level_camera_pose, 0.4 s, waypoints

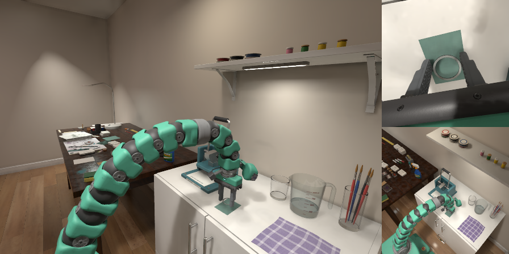R 161 466 715, 0 100 0, -67 0 74, 47. Camera 498, 0 21 98, 100 -2 0
R540617429500600500433500574047

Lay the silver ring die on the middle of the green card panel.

R540618428500600500433500574044
